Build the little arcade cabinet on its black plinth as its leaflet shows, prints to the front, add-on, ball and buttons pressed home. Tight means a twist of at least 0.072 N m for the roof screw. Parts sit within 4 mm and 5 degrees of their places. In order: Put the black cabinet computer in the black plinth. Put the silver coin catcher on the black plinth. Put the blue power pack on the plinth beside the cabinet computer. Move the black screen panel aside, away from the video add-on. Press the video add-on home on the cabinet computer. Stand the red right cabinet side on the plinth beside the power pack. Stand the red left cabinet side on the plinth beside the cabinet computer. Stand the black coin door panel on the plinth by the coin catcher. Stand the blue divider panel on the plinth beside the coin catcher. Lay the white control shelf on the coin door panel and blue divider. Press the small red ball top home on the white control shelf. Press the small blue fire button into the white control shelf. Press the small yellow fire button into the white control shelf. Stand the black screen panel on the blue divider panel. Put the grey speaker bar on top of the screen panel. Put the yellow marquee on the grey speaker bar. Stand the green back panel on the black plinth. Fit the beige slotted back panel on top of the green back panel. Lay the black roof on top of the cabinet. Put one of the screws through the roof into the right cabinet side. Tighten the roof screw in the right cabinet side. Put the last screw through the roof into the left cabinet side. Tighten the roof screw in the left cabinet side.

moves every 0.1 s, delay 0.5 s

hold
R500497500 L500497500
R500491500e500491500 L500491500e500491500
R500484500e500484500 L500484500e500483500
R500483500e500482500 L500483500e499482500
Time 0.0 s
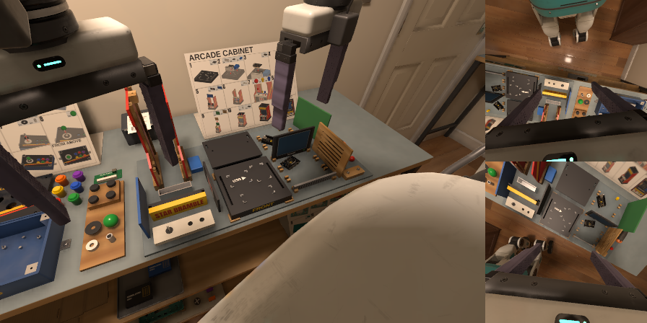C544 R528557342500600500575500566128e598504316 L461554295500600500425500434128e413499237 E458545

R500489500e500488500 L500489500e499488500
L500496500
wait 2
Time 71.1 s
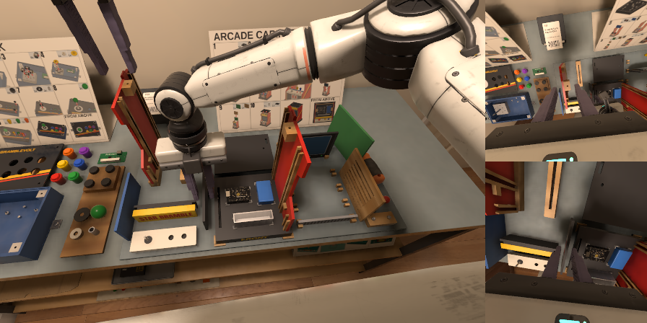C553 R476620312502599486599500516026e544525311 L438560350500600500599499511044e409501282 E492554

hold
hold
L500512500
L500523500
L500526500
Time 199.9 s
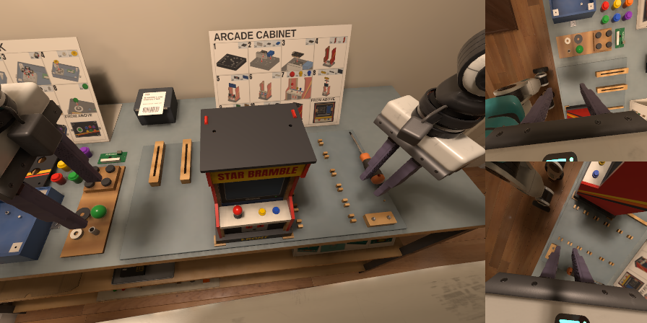C553 R569600307498600500457499590029e632527264 L436580289501600500490500599070e375502245 E492554

R512513497
R506506498501499500500
hold
hold
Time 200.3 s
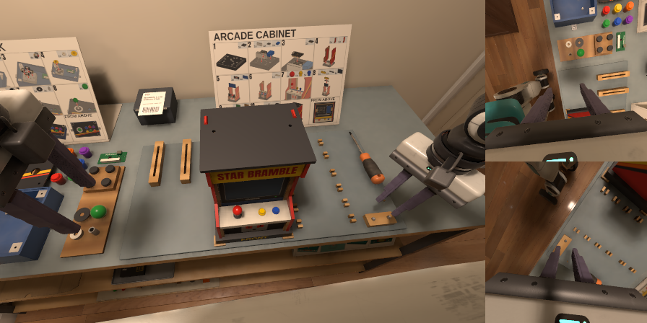C553 R585616303499600500446500584029e636533250 L434581288500600500490500599070e374503244 E492554

L500500500
R500501501
R501509501
R502517501
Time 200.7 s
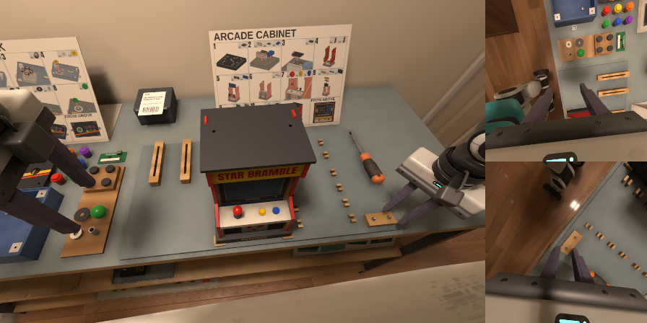C553 R591623302500600500441500581029e637535246 L434581288500600500490500599070e374502244 E492554

R502515501
R500509500
hold
hold
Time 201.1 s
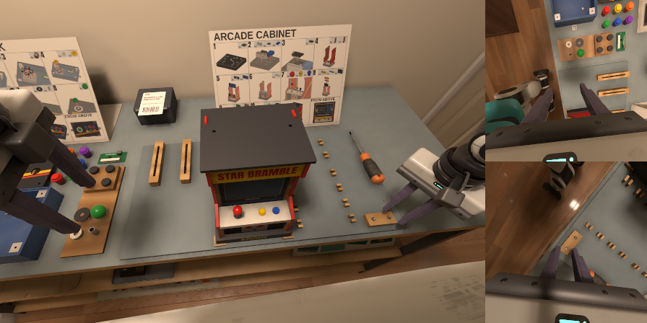C553 R591623302500600501441499581029e637535246 L434581288500600500490500599070e374502244 E492554

hold
R500500500500500500471
hold
hold
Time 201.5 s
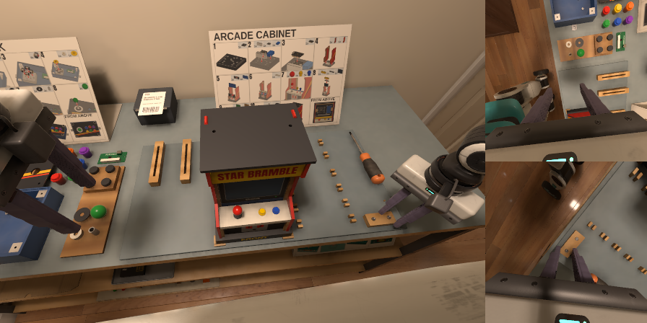C553 R591629302500600501441499581029e637534248 L434581288500600500490500599070e374502244 E492554

hold
hold
hold
hold
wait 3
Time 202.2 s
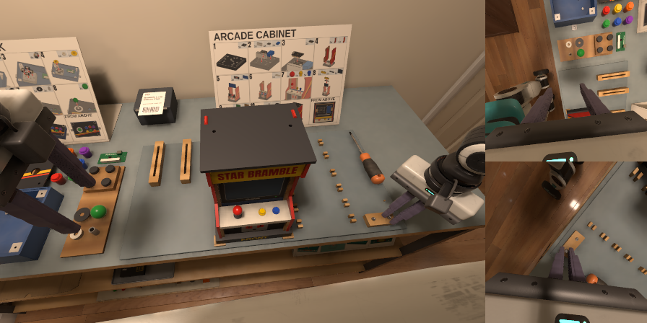C553 R591629302500600501441499581008e637534248 L434581288500600500490500599070e374502244 E492554

R498479501500499500500
R493458502500497500500
R482455503500488499500
R472460505499478499500
R466462507499473500500
R464463508499473500500 L500500500
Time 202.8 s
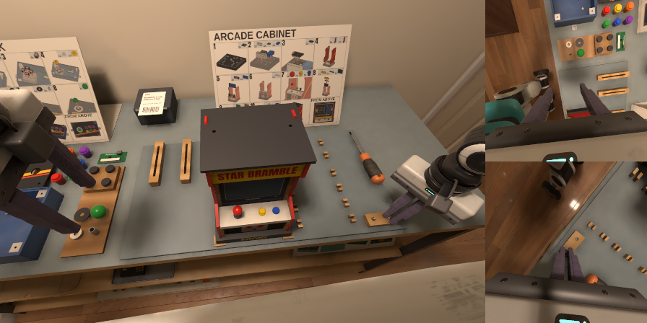C553 R591628302500600500441500581007e637534248 L434581288500600500490500599070e374502244 E492554

R464463508500473500500
R464463508500473500500
R464464507499473501500e482477535
R465464507499473501500
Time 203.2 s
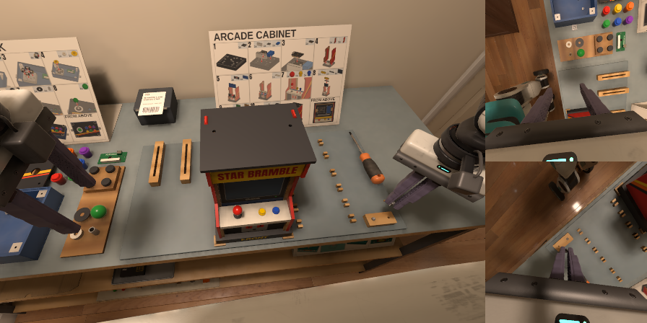C553 R582609304501600501424500565007e636533250 L434581288500600500490500599070e374502244 E492554

R465463508500473500500
R464464508500474500500
R464464508500474501500
R465464508500473501500
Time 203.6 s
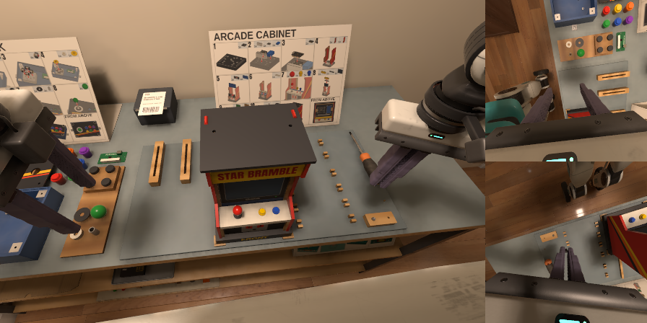C553 R566592307501600501404501528007e631527266 L434581288499600500490500599070e374502244 E492554

R465464507500473500500e469476523
R464464508500473500500e466476521
R462470509500472500500e464481521
R461478509500472500500e464487520
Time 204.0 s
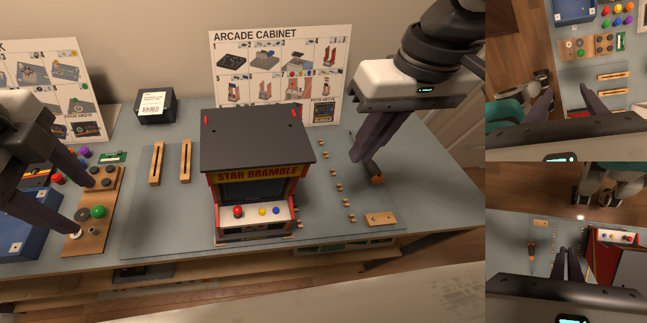C553 R551576311501600500401501488007e621516281 L434581288499600500490500599070e374502244 E492554

R468492507500476500500e471494516
R476503505500482501500
R485505504500488501500
R491504502500493501500
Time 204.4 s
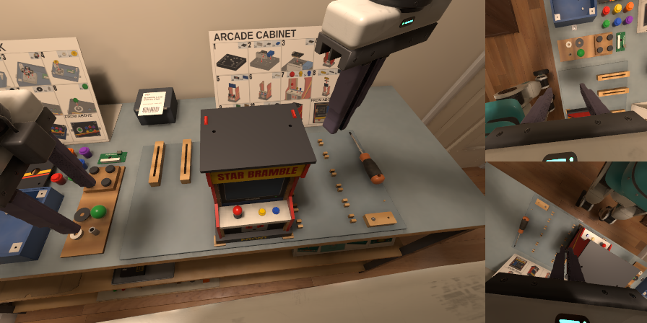C553 R535560314501600500415501448007e607506291 L434581288499600500490500599070e374502244 E492554

R495502501
R499501500501499500500
hold
hold
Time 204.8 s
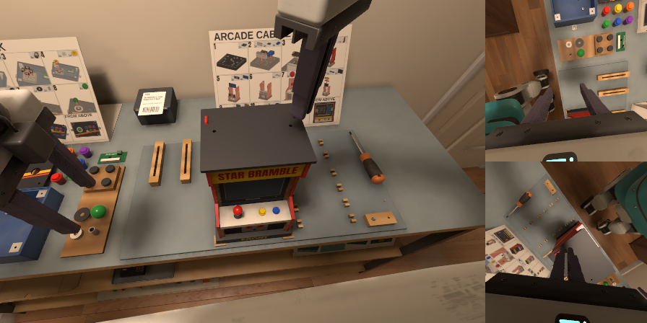C553 R522557317501600500436500423007e594503299 L434581288499600500490500599070e374502244 E492554

hold
hold
hold
hold
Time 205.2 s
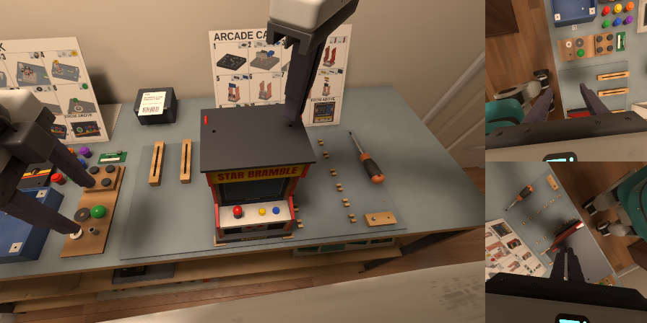C553 R520558317500600501440501420007e592503300 L434581288500600500490500599070e374502244 E492554

hold
R500503501
R500506502499500501500
R500508501
R500508500
R500507500
R500507500
R500507500
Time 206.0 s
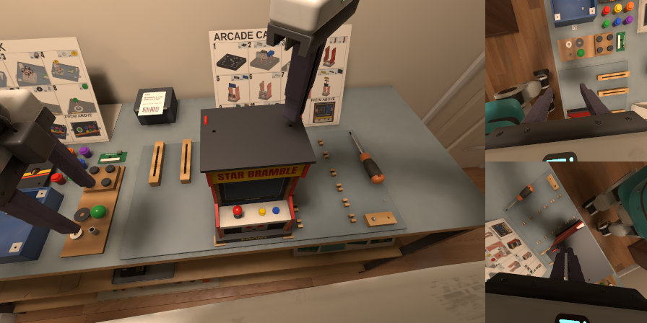C553 R520559317500600501440501420007e592503300 L434581288500600500490500599070e374502244 E492554

R500506500
R500503500
hold
hold
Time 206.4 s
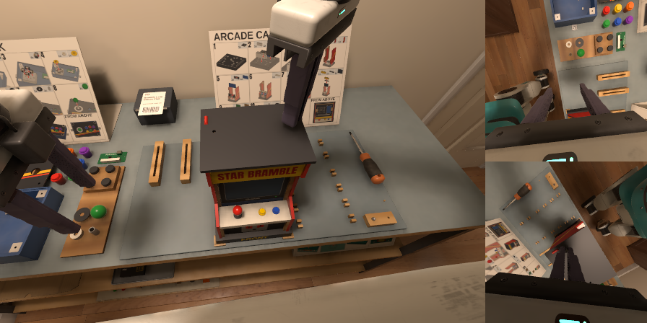C553 R520562318499600500440499420007e593505301 L434581288500600500490500599070e374502244 E492554

R500502500500524500500e499494498
R500502501500548499500
R500502501499555499500e499489496
R501502501500556500500
R501502500500557500500e500489494
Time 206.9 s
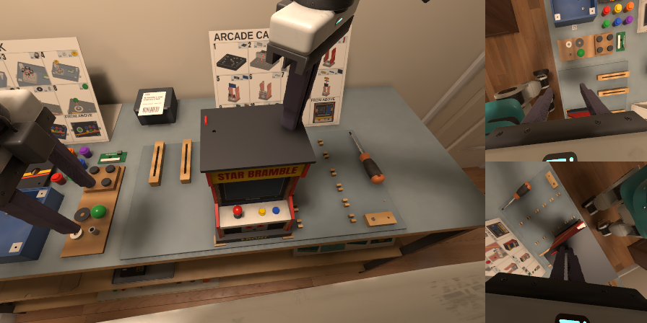C553 R520563318499600500440500420007e593506301 L434581288500600500490500599070e374502244 E492554

R501502500500557500500
R500502500500556499500e498489495
R500502500500556499500
R500502500500557500500e498488494
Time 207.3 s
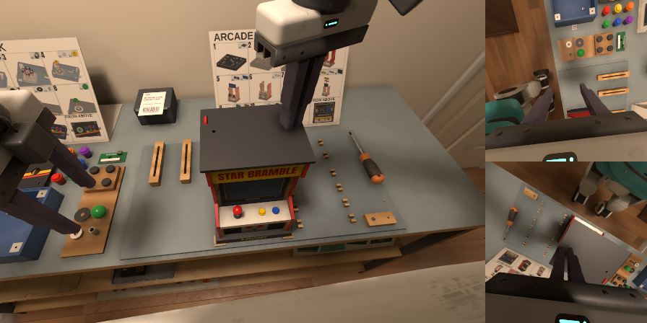C553 R520564318500600499407500464007e593503300 L434581288500600500490500599070e374502244 E492554

R501501500500557500500
R501501501500556500500e497487494
R500501501500556500500
R500501500500556500500e496487493
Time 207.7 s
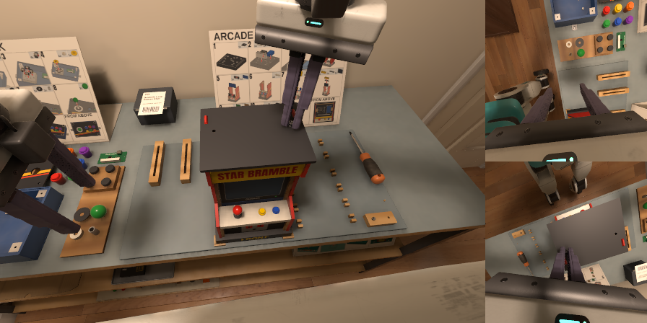C553 R520563318500600500412500547007e593498297 L434581288500600500490500599070e374502244 E492554

R500501500500556500500
R500501501500556500500e494485491
R500501501500556500500
R500501501500556500500e493485491
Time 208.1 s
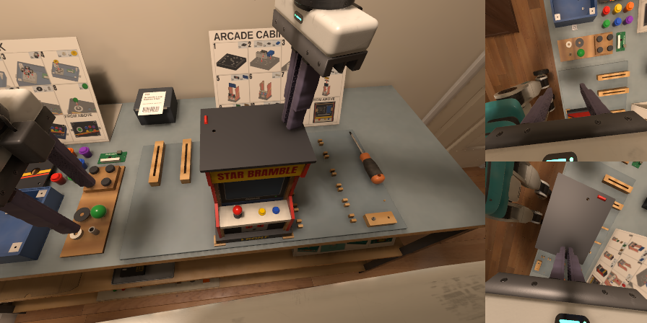C553 R520563318500600500477500597007e592493295 L434581288500600500490500599070e374502244 E492554

R500501501500556500500
R500501501500556500500
R500501501500555500500
R500501501500555500500e498498498
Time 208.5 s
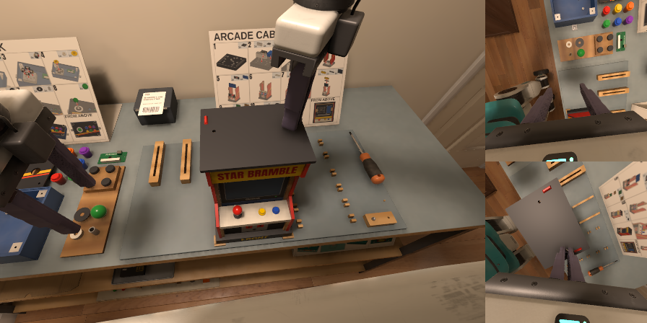C553 R520563317500600500559500581007e590487291 L434581288500600500490500599070e374502244 E492554

R500501501500556500500e501502501
R500500501500556500500e501501501
R500500501500556500500e501501502
R500500501500556500500
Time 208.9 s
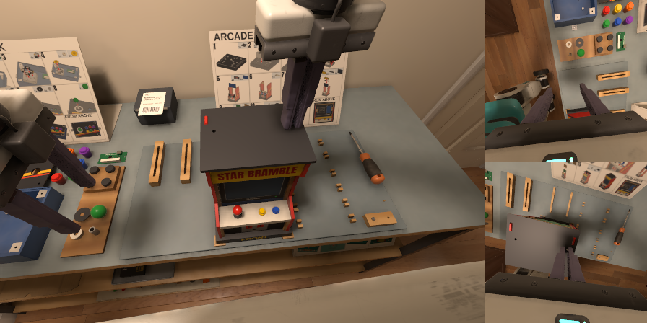C553 R520564317500600500600500509007e587481287 L434581288500600500490500599070e374502244 E492554

R500500501500552500510
R500500500501532500506
R500500500501511500500
hold
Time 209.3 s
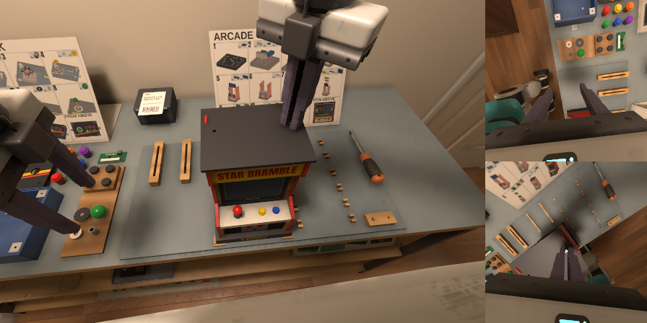C553 R520564317500600499572500431007e587480287 L434581288500600500490500599070e374502244 E492554

R500500500500496500500
R500498500500475500500
R500497500500453500500
R500498500500444500500e507515510
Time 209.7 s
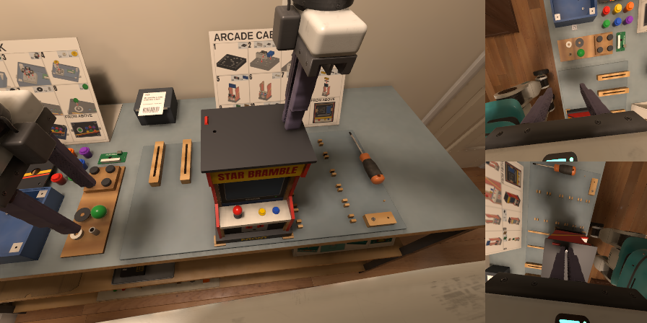C553 R520564318500600500511500401015e586478285 L434581288500600500490500599070e374502244 E492554

R500499500500443500500
R500499500500443500500e505514509
R500500500500443500500
R500501500500442500500
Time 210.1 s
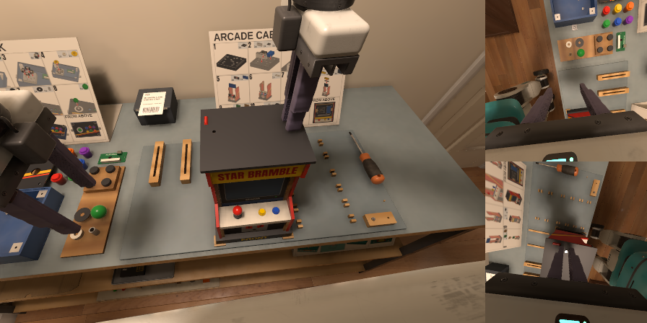C553 R520563318500600500525500403013e587479286 L434581288500600500490500599070e374502244 E492554

R500501500500442500500e503514509
R500500500500443500500
R500500500500443500500e501511507
R500501500500443500500
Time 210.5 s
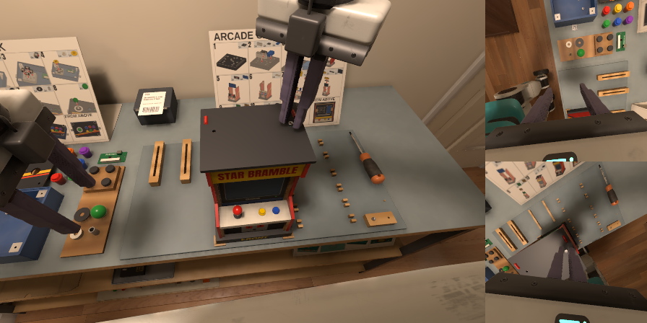C553 R520562318500600500590500456013e590486290 L434581288500600500490500599070e374502244 E492554

R500500500500442500500
R500500500500442500500e501511506
R500500500501443500500
R500500500501443500500
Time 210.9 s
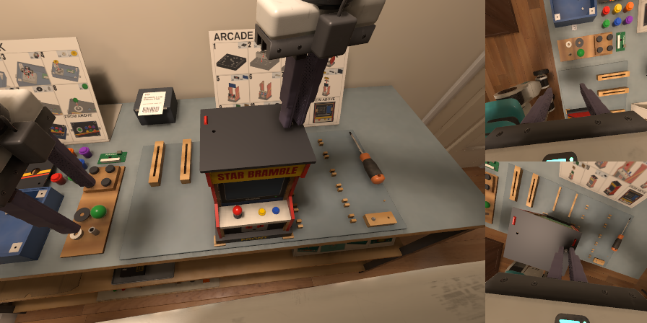C553 R520562318499600500591501541013e592493294 L434581288500600500490500599070e374502244 E492554

R500500500500443500500e500510505
R500500500500443500500
R500500500500442500500e500509504
R500501500500442500500
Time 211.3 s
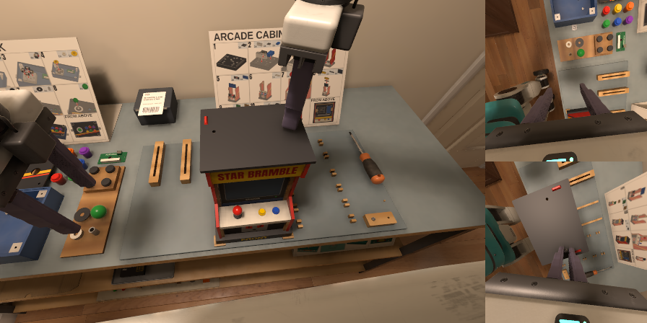C553 R520563318500600499526501597013e592498297 L434581288500600500490500599070e374502244 E492554

R500500500500442500500
R500500500500443500500e499509504
R500501500500443500500
R500502500500442500500e500509503
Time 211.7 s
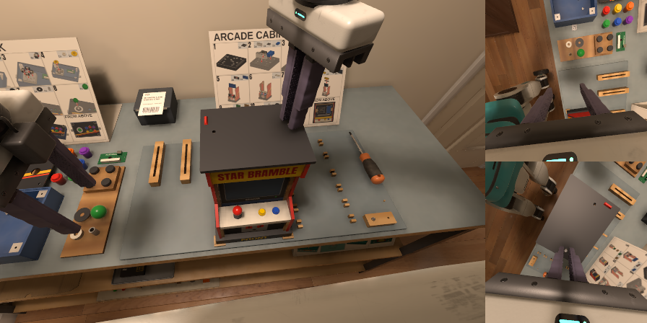C553 R520563318500600500443500582013e593503299 L434581288500600500490500599070e374502244 E492554

R500503500500446501487
R500502500500467500500
R500501500500489500500
hold
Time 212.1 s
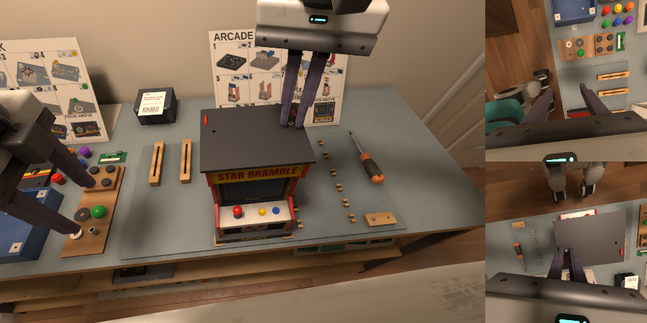C553 R520563318500600499400500508013e592507301 L434581288500600500490500599070e374502244 E492554

hold
hold
hold
hold
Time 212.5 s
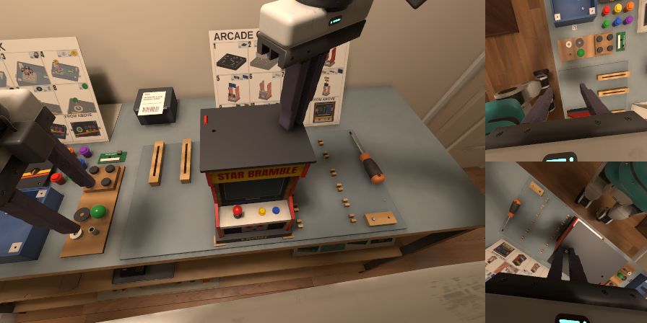C553 R520563318500600500420500440013e592511303 L434581288500600500490500599070e374502244 E492554

hold
hold
hold
hold
R500500500500524500500
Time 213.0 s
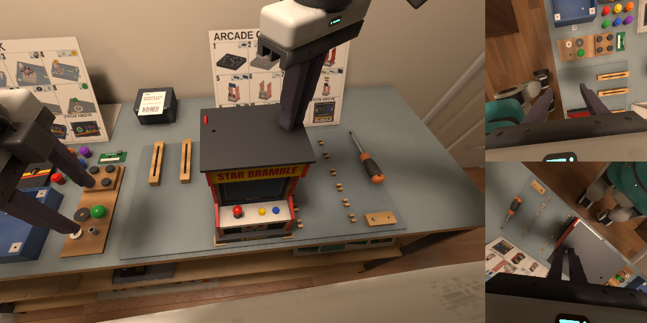C553 R520563318500600499421500439012e592511303 L434581288500600500490500599070e374502244 E492554

R500500500500548500500e501490496
R500500500500556500500
R500500500500557500500
R500500500500558499500e500489496
R500500500500558499500
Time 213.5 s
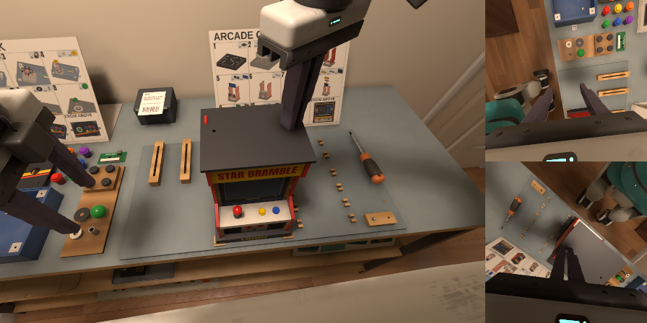C553 R520563318500600499421500439007e592511303 L434581288500600500490500599070e374502244 E492554

R500500500500557500500
R500500500500557500500e500488495
R500500500500557500500
R500500501500557500500
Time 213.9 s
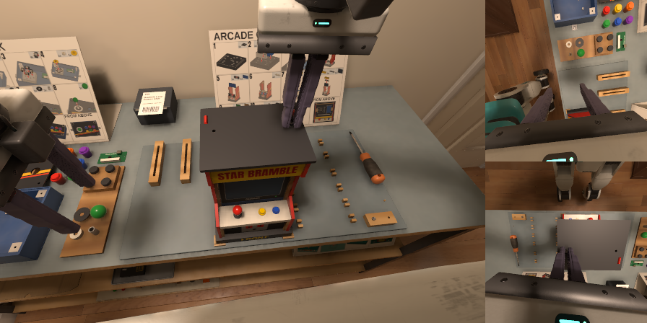C553 R520563318500600500401500514007e593508301 L434581288500600500490500599070e374502244 E492554

R500500501500557500500e498488495
R500500501500557500500
R500500500500557499500e498487494
R500500500500558500500
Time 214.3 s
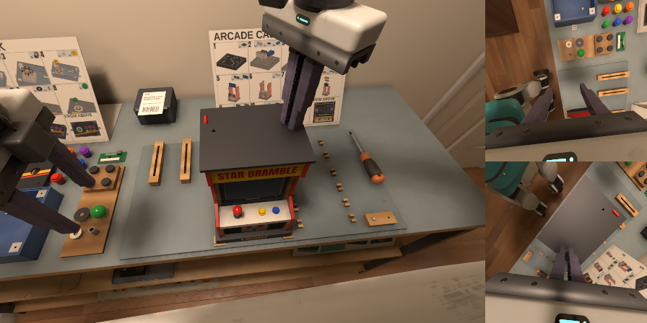C553 R520563317500600500448500585007e593503299 L434581288500600500490500599070e374502244 E492554

R500500501500558500500e498488493
R500500500500557500500
R500500500500557500500e497486493
R500500500500557500500
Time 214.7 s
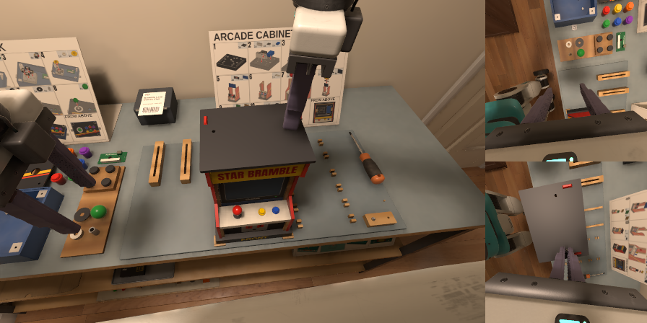C553 R520564318500600500531500595007e593498297 L434581288500600500490500599070e374502244 E492554

R500500501500557500500e496486492
R500500501500557500500
R500500501500557500500e494485490
R500500500500557500500
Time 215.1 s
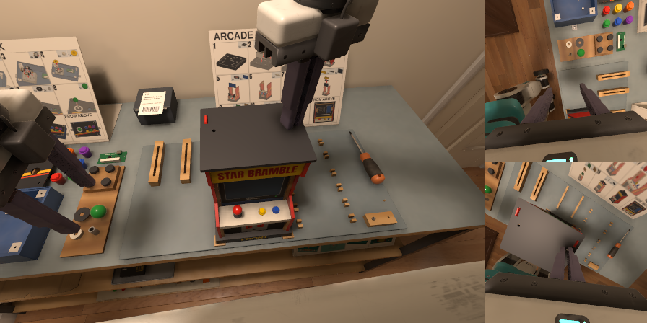C553 R520563318500600500593500536007e591493294 L434581288500600500490500599070e374502244 E492554

R500500500500557500500
R500500500500553500510e492484489
R500500501500533500506
R500500500500511500500
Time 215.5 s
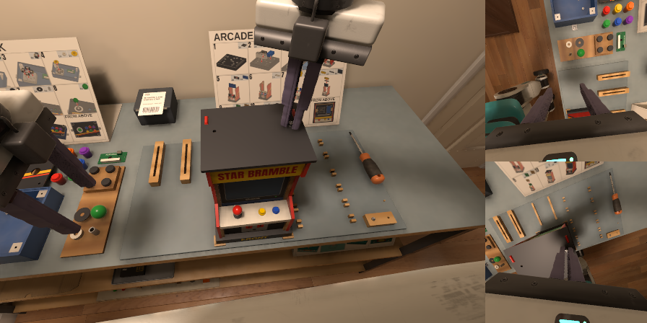C553 R520564318500600500588500452007e590487291 L434581288500600500490500599070e374502244 E492554

hold
hold
hold
R500499500501496500500
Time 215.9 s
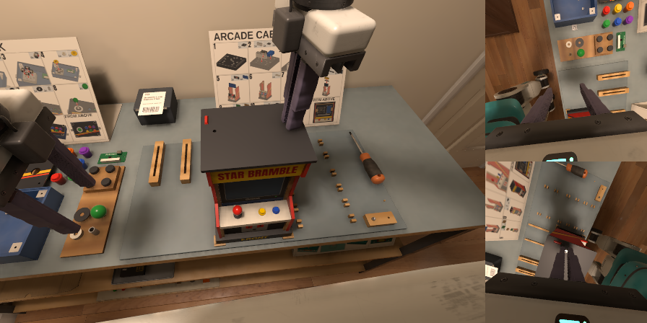C553 R520564318500600499522499402007e586480286 L434581288500600500490500599070e374502244 E492554

R500498500500476500500
R500497500500454500500
R500499501500444500500e507515510
R500500500500443500500
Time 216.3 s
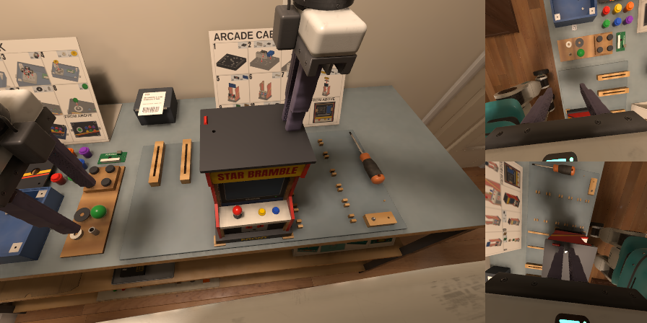C553 R520564318500600499512499401013e586479286 L434581288500600500490500599070e374502244 E492554

R500500500500443500500e505514509
R500500500500442500500
R500500500500442500500
R500500500500443500500e503513508
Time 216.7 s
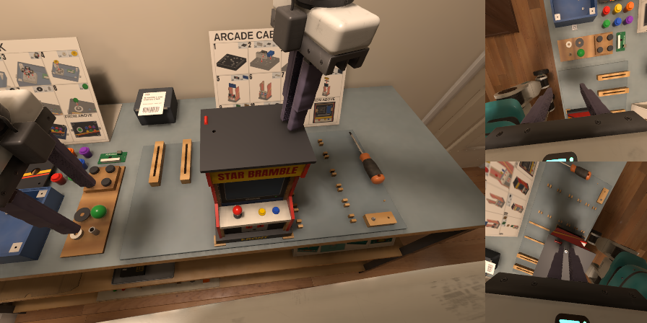C553 R520563318500600500547500412013e588482288 L434581288500600500490500599070e374502244 E492554

R500500500500443500500
R500500500500442500500e502512507
R500501500500442500500
R500500500500443500500e501511506
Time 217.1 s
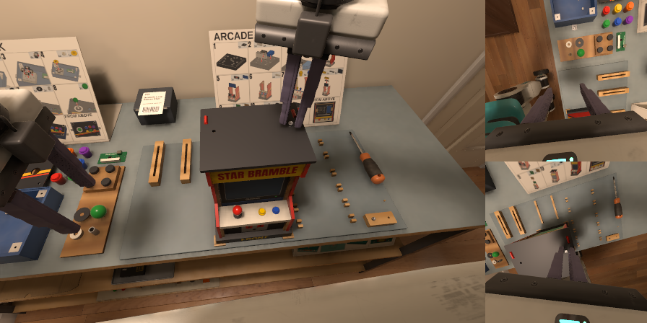C553 R520563318500600500598500480013e591489292 L434581288500600500490500599070e374502244 E492554

R500500500500443500500
R500500500500442500500e501510505
R500501500500442500500
R500500500501443500500
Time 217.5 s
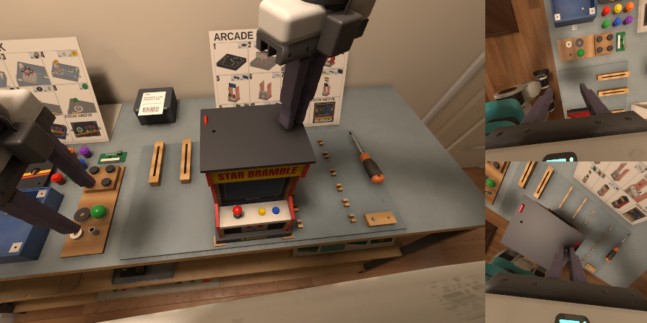C553 R520563318500600500578501562013e592495296 L434581288500600500490500599070e374502244 E492554

R500500499500443500500e501510504
R500500500500442500500
R500500500500442500500e500509504
R500500500500443500500
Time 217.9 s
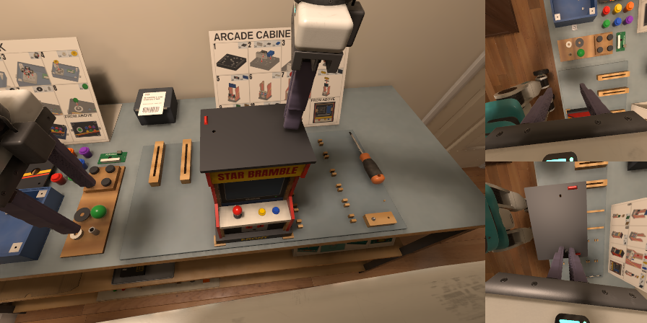C553 R520563318500600499502501600013e593500298 L434581288500600500490500599070e374502244 E492554

R500500500500443500500e500510504
R499501500500442501500
R500502500500442500500e500509503
R500503500500446500486
